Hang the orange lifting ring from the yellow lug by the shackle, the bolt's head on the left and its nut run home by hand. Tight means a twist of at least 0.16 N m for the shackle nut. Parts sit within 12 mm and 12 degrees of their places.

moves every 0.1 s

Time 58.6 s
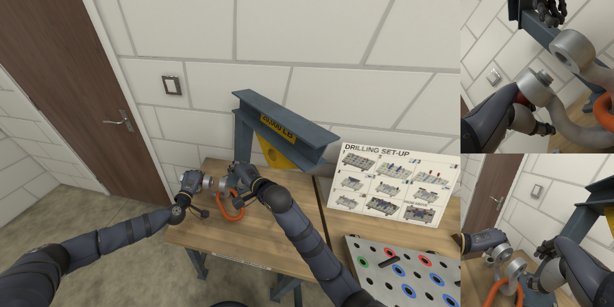C540 R503618351460582540477448583041t515520624i521574625m504577625r488578622l472580609e575632263 L466641376512557581475581447017t526493627i520461566m505463567r490469567l480470567e391610279

R503519503490506528500t500499500i500501500
R501521503489504528500i500504500
R500522504489503528500
R500522504490503528500i500501500e502504484
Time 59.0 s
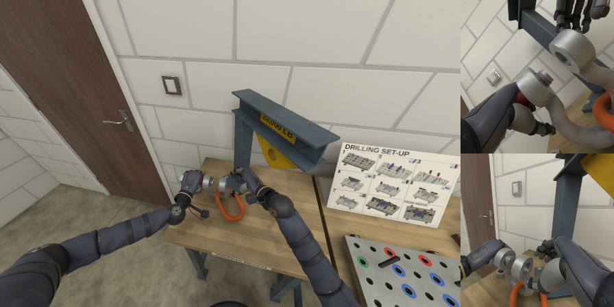C540 R502627353431565532502458591046t515516624i521577625m504578625r488578622l472580609e572637252 L466641376513558581475581446017t526493627i520461566m505463567r490469567l480470567e391610279

R500522504490504528500e508501488
R500522503489503527500e506501491
R497520503491502523500e500502494
R494517503493502518500e496502497
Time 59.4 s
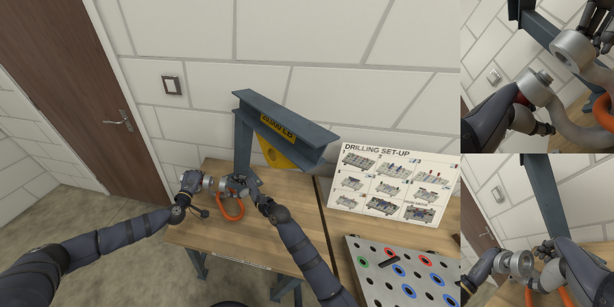C540 R500635354413540528519475595046t515516624i521577625m504578625r488578622l472580609e574637248 L466641376513558581475581446017t526493627i520461566m505463567r490469567l480470567e391610279

R489512504496502511500e493501501
R487509504498501506500e489501503
R485506504e487502504
R486505503e487502504
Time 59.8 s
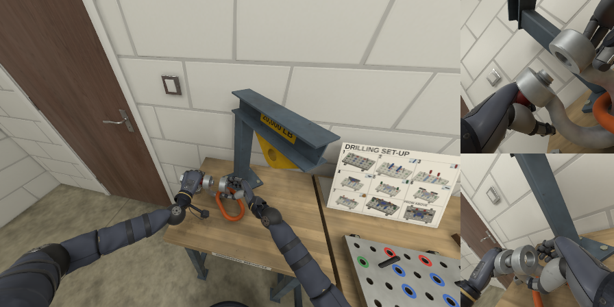C540 R494638356410533527522480596046t515516624i521577625m504578625r488578622l472580609e570638249 L466641376513558581475581446017t526493627i520461566m505463567r490469567l480470567e391610279

R491503502e491501503
Re496500501
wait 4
R501500500
hold
hold
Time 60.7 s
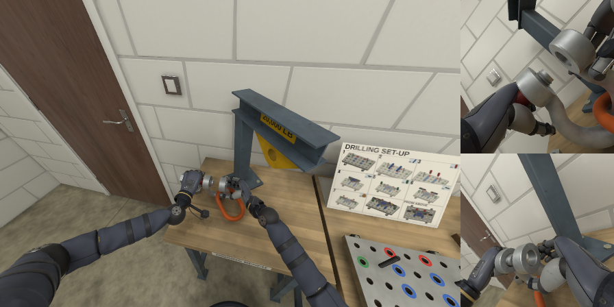C540 R493639357410534528522480596046t515516624i521577625m504578625r488578622l472580609e568638250 L466641376513558581475581446017t526493627i520461566m505463567r490469567l480470567e391610279

hold
Rt500505500i500495500m500495500r500495500l500495500
hold
Rt500505500i500495500m500495500r500495500
Rt500505500i500495500m500495500r500495500l500495500
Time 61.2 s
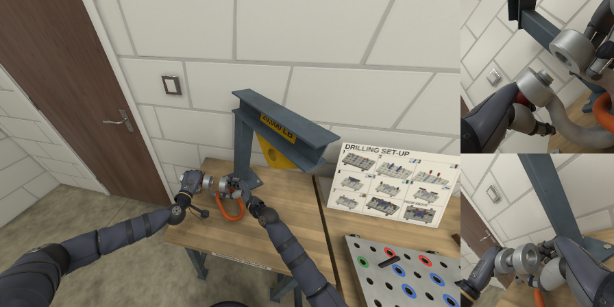C540 R493639357410534528522480596036t515521625i521572625m504572625r488572622l472575609e568638250 L466641376513558581475581446017t526493627i520461566m505463567r490469567l480470567e391610279

Rt500504500i500495500m500495500r500495500l500495500
Rt500504500i500495500m500495500r500495500l500495500
Rt500505500i500495500m500495500r500495500l501495500
Rt500505500i500501500m500495500r500495500l501495500
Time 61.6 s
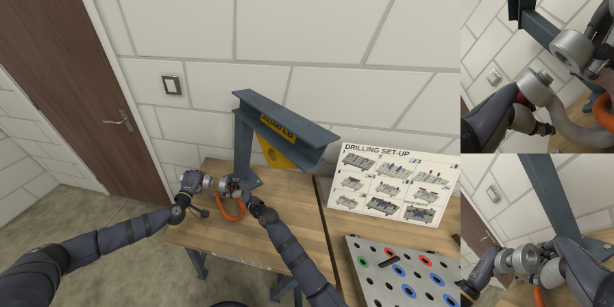C540 R493639357410534528522480596026t515526625i521567626m504566625r488566622l472568609e568638250 L466641376513557581475581446017t526493627i520461566m505463567r490469567l480470567e391610279

Rt500505500i500501500m500495500r500495500l500495500
Rt500500499m500495500r500495500l500495500
Rt500508498i500495499m500498499r500499500
R500499499t502523492i500487496m500495497r500496499
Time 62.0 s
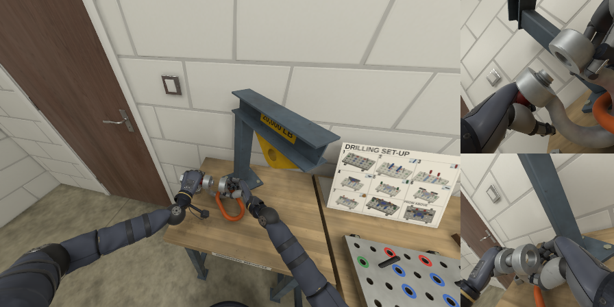C540 R493639357410534528522480595023t515527624i521567625m504563625r488564622l473563609e568638250 L466641376513558581475581446017t526493627i520461566m505463567r490469567l480470567e391610279

Rt504537485i499480494m500492496r500495498
Rt505539481i499481493m500490495r500493498
Rt504538483m500489496
R501496499i500484494r501493497 L499497499
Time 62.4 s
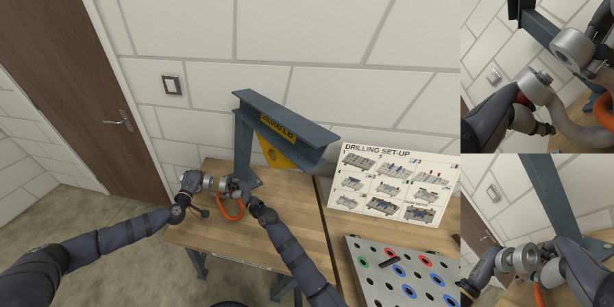C540 R493639357410534527522480596018t515530624i519563624m504564625r487564622l473563609e568638250 L466641376512558581475581446017t526493627i520461566m505463567r490469567l480470567e391610279

R501494499r501492497 L498494499
R501491499 L496491499498500500500
R503487499 L496488498
R505484497500499501500 L497484495498499500500
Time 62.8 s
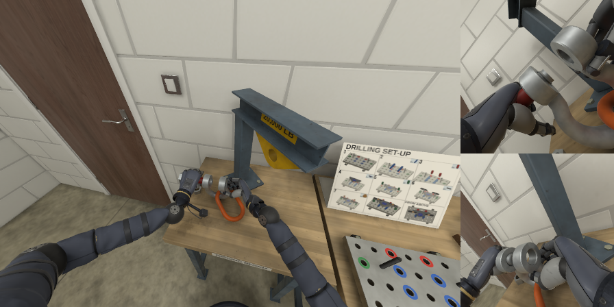C540 R493638356410534527521481596018t515530624i519563624m503563625r487563621l473563609e568638249 L465640376511558581475580446017t526493627i520461566m505463567r490469567l480470567e390609278

R512482495499496500500 L502481489499496499500
R520483492498493500500 L510482482499492499500
R529483490497490500500 L519486475499489498500
R535485488495486500500 L525488470499487498500
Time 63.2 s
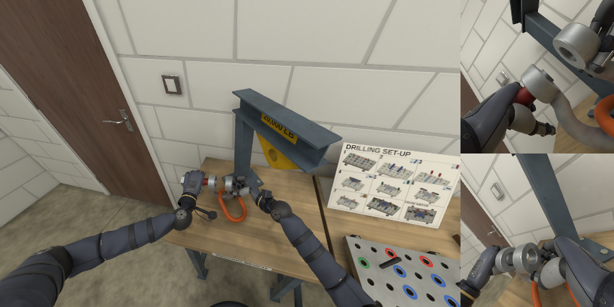C540 R501634353408536513508486599018t515530624i519563624m503563625r487563622l473563609e582633253 L470635369501556583483582445017t526493627i520461566m505463567r490469567l480470567e393612278

R539486488494485500500 L529489467499485498500
R541488488493485499500 L530489466499484498500
R540488491493485499500 L531489468500484499500
R540488495493485500500 L532488473500485499500
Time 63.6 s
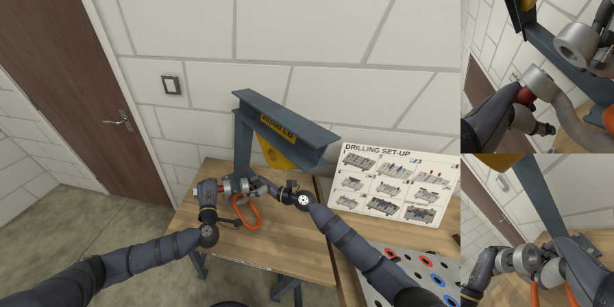C540 R516632348408537488486497599018t514530624i519563624m503563625r487564622l473562609e602620259 L481633357481553582496583445017t526493627i520461566m505463567r490469567l480470566e409625277

R541488500493485500500 L534488478500485499500i500497497m500496497e555520503
R542488504493485499500t505537483m501488495r501492497 L537488482499485500500i500496498e559515505
R543488506493486499500 L539487485499486500500m501496497e561511505
R542488506493486499500 L539487486500486500500e561507503
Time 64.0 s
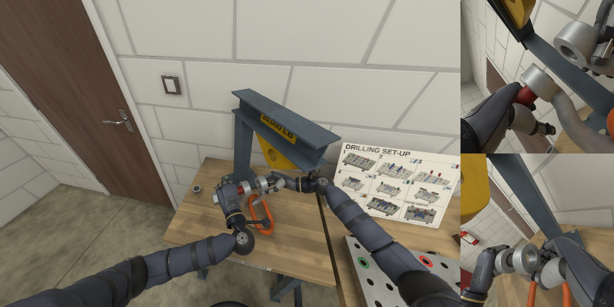C540 R532629348414536465465507593018t513530624i519563624m504564625r487565622l473563609e605614265 L495629351462550578505585447019t526493627i520459567m506461568r490469567l480470567e433632278

R537485505493487499500 L535484487500488500500i501498495m501498494e555501502
R530479503493490499500 L528479489499491499500i502499494m501499492e544497503
R521474501493495498500r501492497l500498499 L519475493499495498500
R512470498493499497500 L509471496499500497500
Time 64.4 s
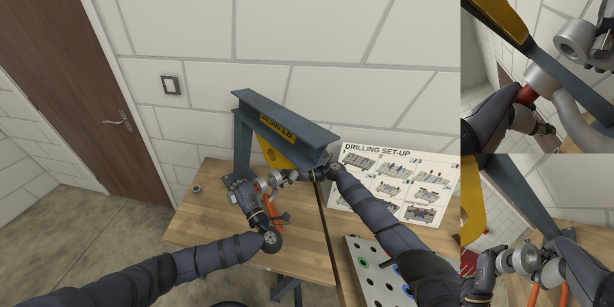C540 R543623349419533451455518587018t513530624i519563624m503564625r487564621l473562609e606607272 L505622348451547574508586450018t526493627i521460566m506461567r490469567l480470567e452631280

R505465496493502496500 L503466499498503497500i499498496m499498495
R502463495493503496500 L500464500498504496500i498498495m498498494
R501469496494503497500 L499471499498504496500i498498494m497498493e498495509
R500483496 L499483498i498499493m498499492
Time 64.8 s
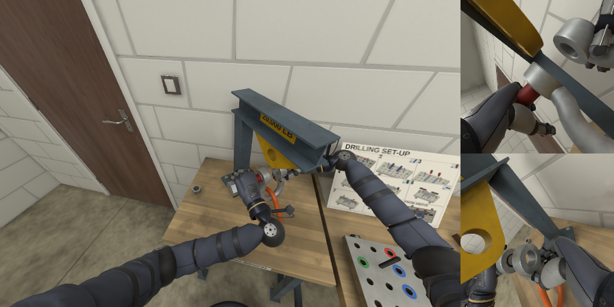C540 R545611349419533452459527587018t513530624i519563624m504564625r488565621l472562609e611601273 L506611350455547576506586450019t526493627i519459566m504461567r490468566l479470566e453629284

Li500500492
Rt506536483i502484495m501487494r500493498l499499500 Li501500492m500500491
hold
R500495498 L500495496
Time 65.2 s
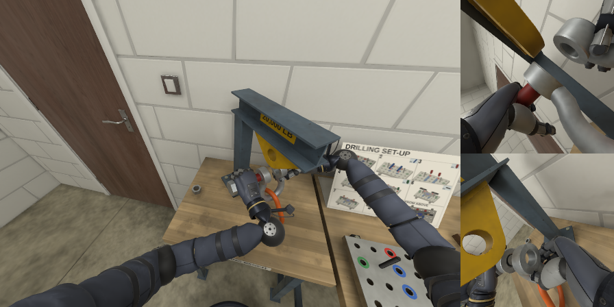C540 R545611349419533452459527587018t514530624i520564625m504564625r487565621l472562609e612601273 L506611350455547576506586450018t526493627i520460566m504462567r490468566l479470566e452629284

R499490497 L499490495499501496500
R499485496 L500485495
R499479496502500501500 L500479495499501496500i501497497m501497496
R499476497505500503500 L500476494m502497496
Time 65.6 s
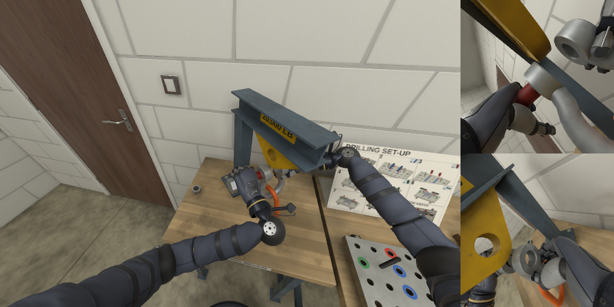C540 R544607348418533452459525588018t513530624i520564625m504564625r487566622l472563609e612600272 L506606349456547577506587451018t526493627i520460567m505461567r490468566l479470566e452628284

R498474498507500503500t508536483r501492497l499498500 L499475495i502497497m503497496
R498474498507500504500e503495500 L499474496498500496500i502498496
R499473499507500504500 L500473496i501499494m502498493
R499473499507500504500 L500473495i500499493m500499492e506489514
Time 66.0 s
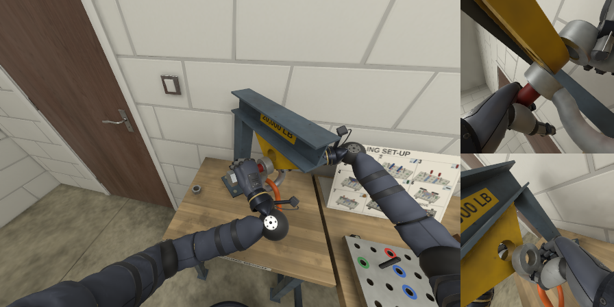C540 R544598349417533456458513590018t514530624i520564625m504564625r488565621l472562609e613599272 L506597349457547577507587451019t526493627i521459567m507460567r490468566l479470566e454627287

R499473499508500504500 L500474495e504486520
R498475499508500504500 L500475496e506487517
R498479499506500503500 L502479497i499498496m497498495e508490511
R499483498504500503500 L505483498i499498495m496498494e508490510
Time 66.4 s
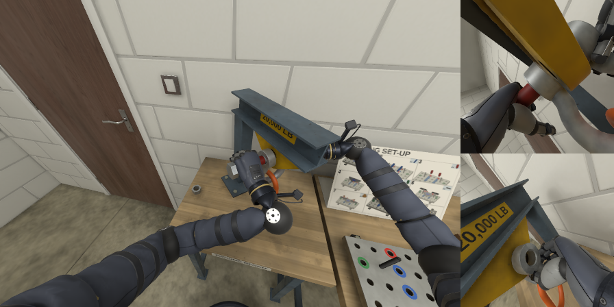C540 R544590350415533459457502590018t514530624i520564625m504564625r488565621l472562609e613599273 L507590349457547577507587451019t526493627i520459567m505461567r490468566l479470566e455621294

L507489498i499498494e509490509
L509494499i499499493m497499492e509491508
R499495497 L510496501i500500492m499500491e510492507
R498495497t506537482i500482493m500489496r500496499l501499500 L511497501497500497500i501500492m502500491l501499496e510492507
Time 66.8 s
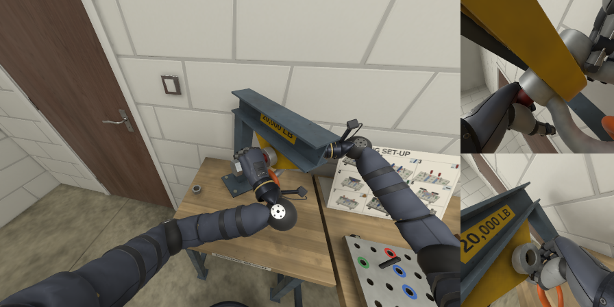C540 R544589350415533459457501590018t515530624i520564625m504564625r488565621l472562609e613599273 L510589351458547578507587451018t526493627i520459566m503461567r489468566l479470566e457618298

R499497497500501501500 L509497500e509491507
R499500496499501503500 L506498498e506492506
R497502495498500505500 L503498497e504494505
R497503495497500506500 L501499496e502495504
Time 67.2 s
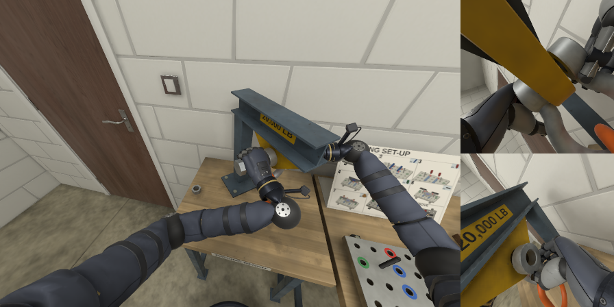C540 R544591350413527459457501590018t514531624i520564625m503564625r487566621l472563609e612600272 L513590352458547578507587451018t527493627i520460566m505461567r490468566l479470566e458614300

Le502497502
R498497496 L499496496
hold
R499496497500500501500
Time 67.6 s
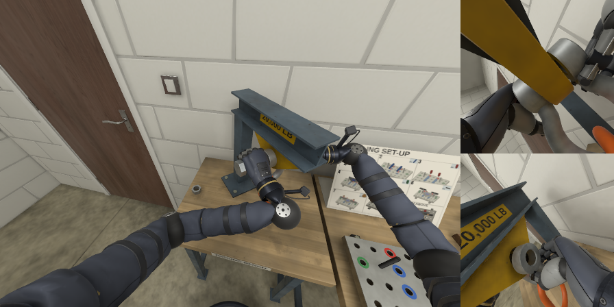C540 R543592350413525458457501590018t514531624i520564625m503564625r487565621l472563609e611602272 L513591352458547577508587451018t527493627i520460566m505461567r490468566l479469566e458614301

hold
hold
hold
L499497496499500498500t500497500i500499498m500499498r500500496l501500498
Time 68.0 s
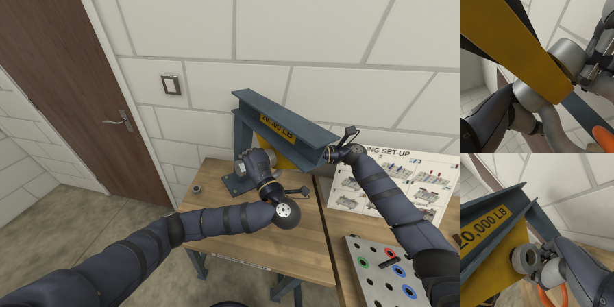C540 R543592350413525458457501590018t514531624i520564625m503564625r487565621l472563609e611602272 L513591352458547577508587451018t527493627i520460566m505461567r490468566l479469566e458614301

Lt500499500i500500499m500500499r500500498l500500499
Lt500501500i500500499m500500499r500499500l500499500
Lt500502500i500500499m500499499r500498500l499499501
Lt500502500i500499500m500498500r499498501
Lt500502500r499498501l499499501
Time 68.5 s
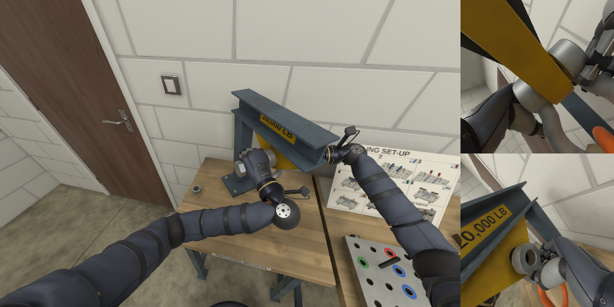C540 R543592350413525458457501590018t514531624i520564625m503564625r487565621l472563609e611602272 L513591352458547578508587452024t526498626i520459568m505460569r489467569l478469568e458614301

L499497497t495508498i501494533m500490531r499486532l499482530
Lt490512497i502466555m499459552r499452550l496453541
Rt504537482l500498500 Lt488514496i503448551m500448550r498443546l493440533
Lt489511496i502462524m499461525r498463521l496460512
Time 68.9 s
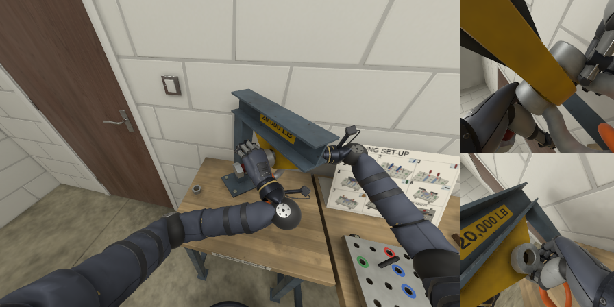C540 R544592350412525459458500591018t515531624i520564625m503563625r487564621l473563609e611602273 L513590352459547578509587451077t516512623i523422624m505419623r488420620l473418610e458614302

Lt492508496i498481503m499483505r500482503l500483499
Li498494500m499495501r500493501l500494499
L499500499t497502499i499493501m500496501
L500499495501503498500t500499501m500497501r500496500l499496499e496498504
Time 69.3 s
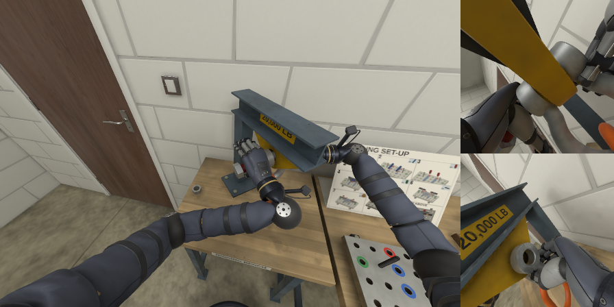C540 R544592350412525459458500591018t515531624i520564625m503563625r487564621l473564610e612602273 L513590352459548578509587451094t510518620i521410625m504410625r487410622l473409609e458614302

L501497490503507497500t501496502r500498500e492503500
L501496487504509497500t504495502i500499500m500499500e491511491
L502496486504509497500t504494503m500499500e493516485
L502496486504508497500t504494502e493517483
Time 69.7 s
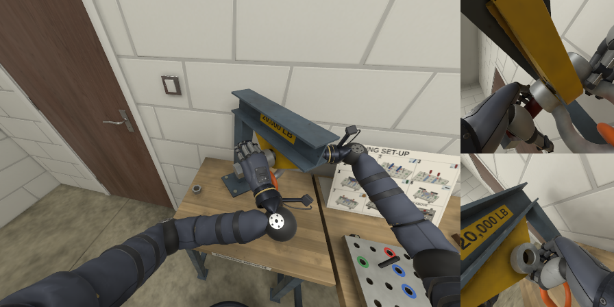C540 R544592350412525459457500590017t515531624i520563625m503563625r487564621l473564610e612602273 L514588347472546585507589455089t514512623i521409625m504409625r487408622l472407608e455618299

L501497486505508496500t502494502e492516483
Rt502536482m501490496l499496499 L499497485505508495500t501493501e490512488
L498496484506508494500t500493501
L497495483506507494500t500493500
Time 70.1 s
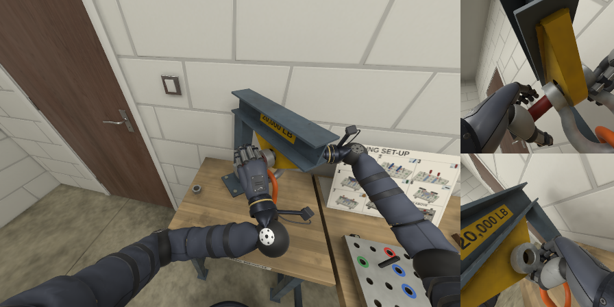C540 R544592350412525459457500590017t515531624i520563625m504563625r487564621l472563609e612602273 L515587341486540590509591461081t515504624i521408625m504408625r487408622l472407608e451623294

L496496482506506493500t500493500
L494497481506506492500
L492498481507507491500
L489500482507509491500
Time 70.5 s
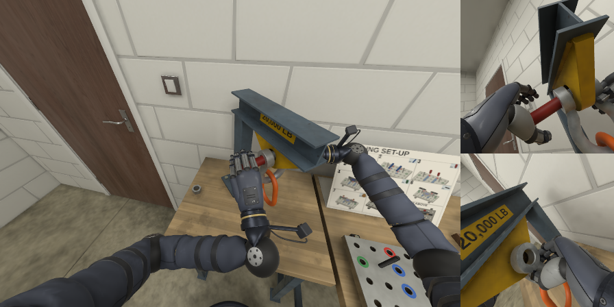C540 R543592350412525459457500590017t515531624i520564625m504563625r488564621l472563609e611602273 L513585334500532595517593468075t515498624i521408625m504408625r487408622l472407608e445625291

L486502484508511491500
L481504485510512490500e457498496
L478506486511513490500e451494496
Rt501536483l500496499 L477507486510514490500e449491494
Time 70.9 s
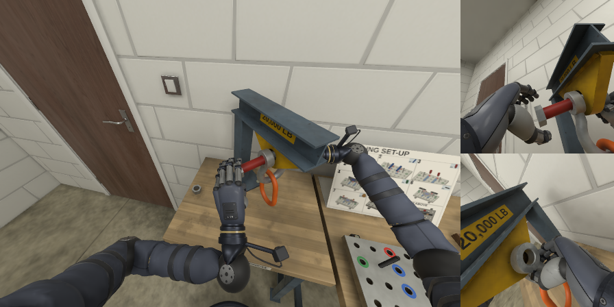C540 R544592350412525459457500590017t515531624i520563625m504563625r487564621l472563609e612602273 L506587328521517596525594477075t515498624i521408625m504408625r487408622l472407608e427625289

L478508487509514490500e453489493
L486505492506509494500
hold
hold
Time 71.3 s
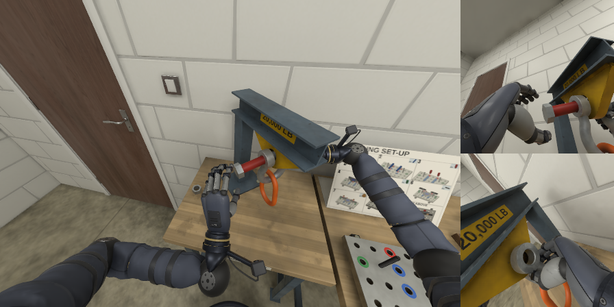C540 R544591350412525459457500590017t515531624i520563625m504563625r488564621l473563609e612602273 L502589325532509594530594481075t515498624i521408625m504408625r487408622l472407608e414622287

hold
hold
hold
L499499499
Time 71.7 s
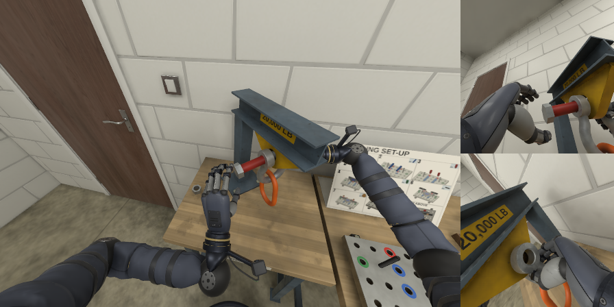C540 R544592350412525459457500590017t515531624i520563625m504563625r488564621l473563609e612602273 L502589325532509594530594481075t515498624i521408625m504408625r487408622l472407608e414622287

Rt500536482l500497500 L498498499
hold
hold
hold
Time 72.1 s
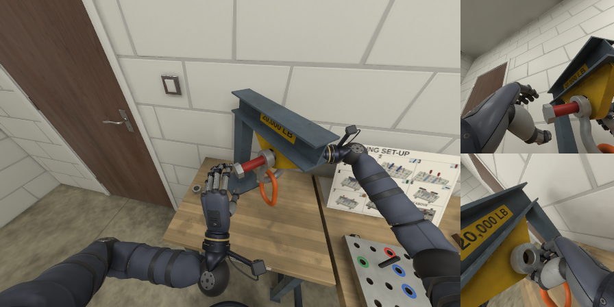C540 R544592350412525459457501590017t514531624i520563625m504563625r487564621l473564609e612602273 L501588325532509594530594481075t515498624i521408625m504408625r487408622l472407608e414622287

L500500499
Lt500499500i500501500m500501500l500501500
L500499502499500499500t500495500i500505500m500505500r500505500l500505501
L502498506495501498500l500504501
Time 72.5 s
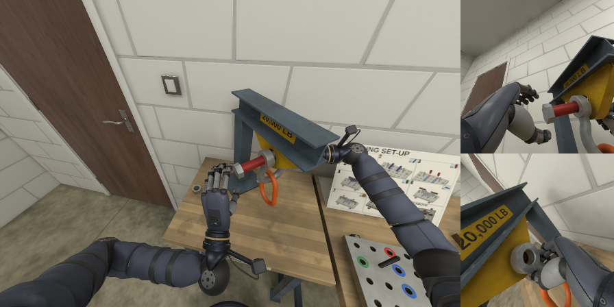C540 R544592350412525459457501591017t514531624i520563625m504563625r487564621l473564609e612602273 L501588326532510594530593480070t515495624i521411625m504411625r487410622l472410609e414622287

L503498509492501497500t500495500i500505500m500505500l500508501
L504498510492501497500t500495500i500505500m500505500r500505500l500507500
L503498509493501498500t500495500i500505500m500505500r500505500
L503498509493501498500t500495500i500505500m500505500r500505500l500505500
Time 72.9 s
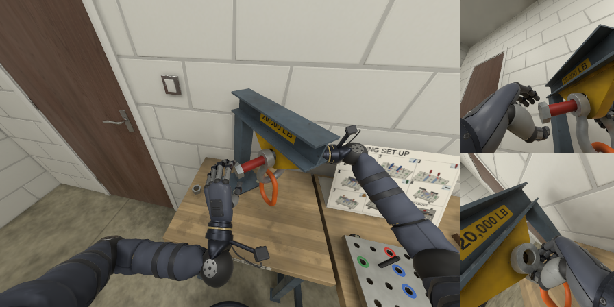C540 R543591350412525459457501590017t514531624i520563625m504563625r487564621l473564609e612602273 L503588330534520592533589468058t515490624i521417625m504417625r487416622l472418609e417622288

Rt500536483r501497500l499496499 L502498507494501498500t500496500i500505500m500505500r500505500l500506500
L501498504496501498500t500496500i500505500m500505500r500505500l500506500
L500499501498501499500t500496500i500505500m500505500r500505500l500506500
L500499500t500496500i500505500m500505500r500505500l500506500
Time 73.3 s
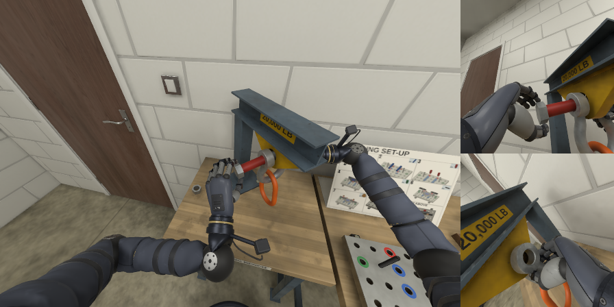C540 R544591350412525459457501590017t514531624i520563625m504563625r488564622l472564609e612602273 L504588332536524590535586463047t515485624i521423625m504423625r487422622l472425609e418622289

Lt500496500i500505500m500505500r500505500l500506500
Lt500496500i500505500m500505500r500505500l500506500
Rt499536482r500496499 Lt500496500i500505500m500505500r500505500l500505500
Lt500496500i500505500m500505500r500505500l500505500
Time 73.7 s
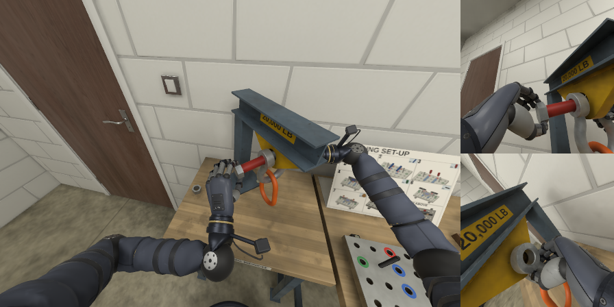C540 R544591350412525459457501590017t514531624i520563625m504563625r488564622l472564609e612602273 L504588332536524590535586463039t515482624i521428626m504428625r487428622l472433609e418622289

Lt500492499i500504499m500502499r500505500l501499500
Lt502476494i499511497m500505498r500504500
R499499499500500500500 L500499499499500500500t504462487i499518494m500509496
L500498499499499501500t504461485i499521493m500510496l500499500
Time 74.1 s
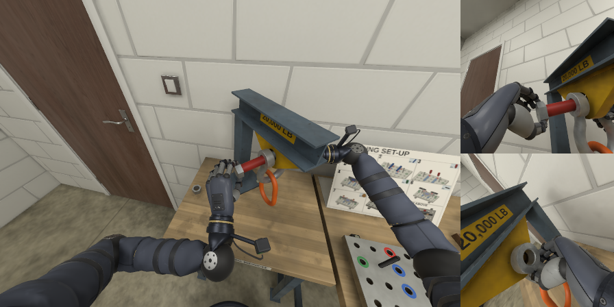C540 R543592350413525459458501591017t514531624i520563625m504563625r488564622l472564609e612602273 L504588332536525590535586462034t515477624i521428625m504429625r487433622l473431609e418622289

R500498499501500499500 L500496497499499503500t504462486i499524493m501512497r500502500l500502500
R500497500502500497500 L500493496498498504500i499525493r500502500
R501496500503500496500 L500490495497497505500i499525492
R502495500503500496500t500536483r500494498 L501488494497497507500t504462485
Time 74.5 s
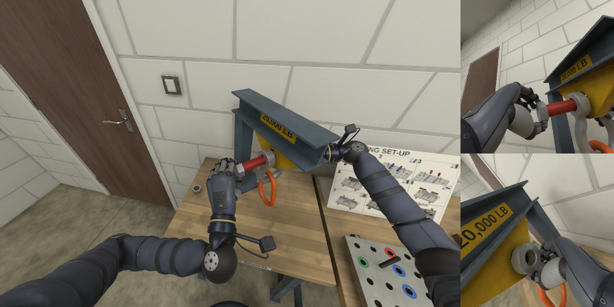C540 R543592350414530459457501590017t513531623i520563624m504564626r488565622l472564609e612601273 L504585331531530590530587461034t515478624i521429625m504430625r487435622l473433609e422622290

R503495500502500497500 L503489494498498507500
R502496500502500498500 L505491496498498505500
L508493499499499503500e514497508
L511496502
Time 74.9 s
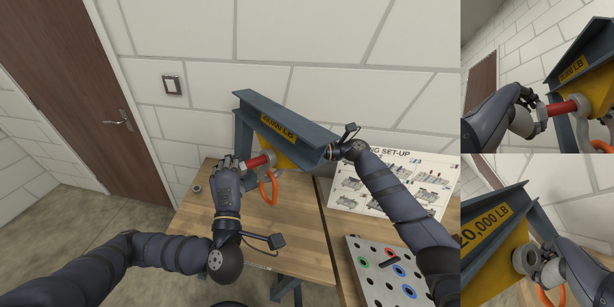C540 R544592351414532460457501590017t512531623i520563624m504564626r487565623l471563609e613600273 L506583331526534590526588460034t514478624i521429625m504430625r487435622l473433609e428622293

Rm501489495r501492497l502496499 L514498504
L516498505
L517498506
L517498506
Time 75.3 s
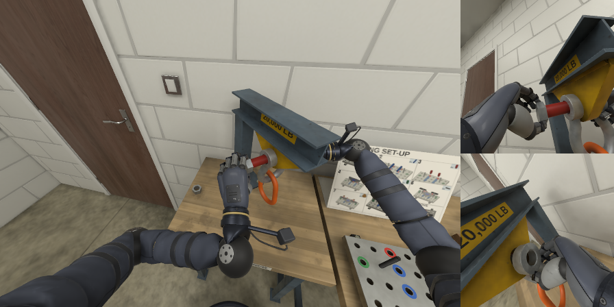C540 R544592351414532459457500590017t512531623i520563624m504564626r488565622l472563609e613600273 L511583334525534590526588460034t514478624i521429625m504430625r487435622l473433609e432622294

Ri500483494l502497500 L516498505
L516498505
L516498505
L515498505
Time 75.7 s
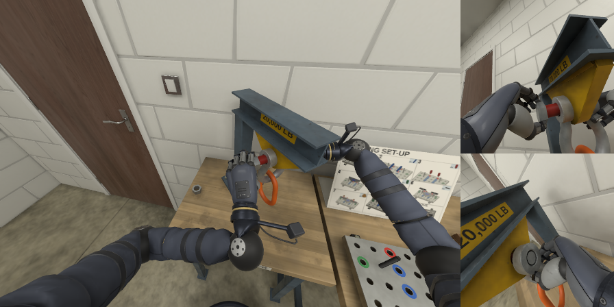C540 R544592351414532459457500590017t512531623i520563624m504564626r488565622l472563610e613600273 L517583336526534590526588459034t514478624i521429625m504430625r487435622l473433609e437622295

L515498505
L516498505t507461484
Rt503536483 L516498506
L516498506
